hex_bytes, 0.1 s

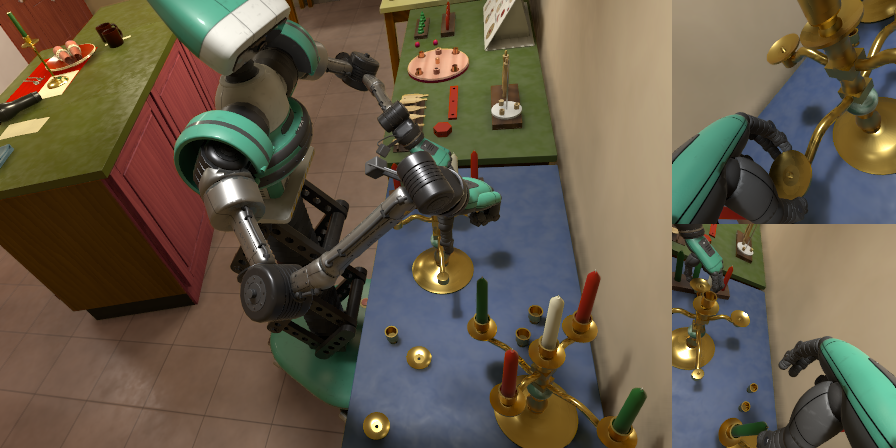R 86 597 539, 1 100 -1, 66 0 75, 72, tips 15 3 124, 24 90 125, 6 90 126, -10 40 66, -21 39 60. L 82 849 927, 0 100 -1, -85 1 52, 51, tips 15 -13 124, 24 -79 126, 6 -79 126, -10 -42 57, -22 -41 52. Base. Camera 1022, -15 70 70, 98 22 0

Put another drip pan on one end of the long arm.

8437D58988037FF8383AA8008008008008008008008008008008008008008008007FF7FD7F98008008009D380D8338008007F38008007E6800800800800800800800800800800
